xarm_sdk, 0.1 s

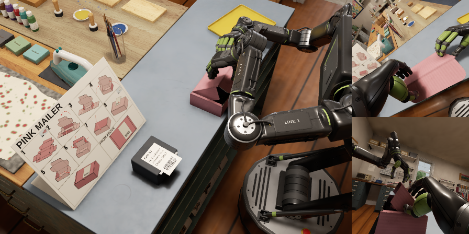R 436 -132 967, -4 89 -46, 39 44 81, 35, tips 15 23 124, 21 74 125, 4 71 125, -13 67 121, -27 69 109. L 433 22 1029, -10 -3 -99, -97 24 9, 51, tips 15 -14 125, 21 -79 125, 4 -80 125, -12 -80 122, -27 -82 109. Base. Camera 341 941 1955, 18 -59 -79, -96 -28 -1
right.set_servo_cartesian([436.0, -132.3, 966.8, 119.7, -21.5, 171.1])
right.set_gripper_position(306)
right.move_thumb(15.3, 23.2, 124.2)
right.move_index(21.1, 74.4, 125.4)
right.move_middle(4.0, 71.2, 125.0)
right.move_ring(-12.6, 66.7, 121.3)
right.move_little(-27.3, 69.0, 109.0)
left.set_servo_cartesian([432.9, 21.9, 1029.2, 174.7, -3.2, -103.7])
left.set_gripper_position(448)
left.move_thumb(14.8, -13.9, 124.6)
left.move_index(21.1, -79.3, 125.3)
left.move_middle(4.0, -79.6, 125.4)
left.move_ring(-12.3, -80.0, 122.0)
left.move_little(-27.3, -81.8, 109.4)
base.move(0.0, 0.0, 0.0)

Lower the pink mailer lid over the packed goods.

right.set_servo_cartesian([441.3, -133.9, 966.7, 119.7, -21.5, 171.1])
right.set_gripper_position(300)
right.move_thumb(15.0, 23.2, 124.2)
right.move_index(21.1, 72.2, 125.0)
right.move_middle(4.0, 71.1, 125.1)
right.move_ring(-12.6, 66.6, 121.3)
right.move_little(-27.3, 69.4, 108.9)
left.set_servo_cartesian([426.6, -11.3, 1026.2, 174.8, -3.2, -103.9])
left.move_thumb(14.7, -14.0, 124.6)
left.move_index(21.1, -79.0, 125.3)
left.move_middle(4.0, -79.7, 125.3)
left.move_ring(-12.3, -80.2, 122.0)
left.move_little(-27.3, -81.9, 109.4)
